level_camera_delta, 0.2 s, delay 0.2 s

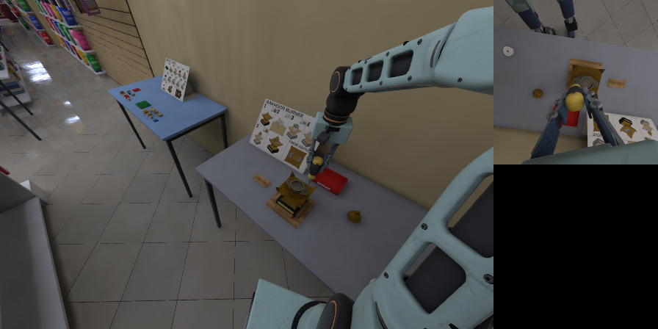R 245 436 424, 1 100 0, -94 1 34, 31. Base. Camera 750, 0 72 70, 100 0 0

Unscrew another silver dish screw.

R503505498499388502491
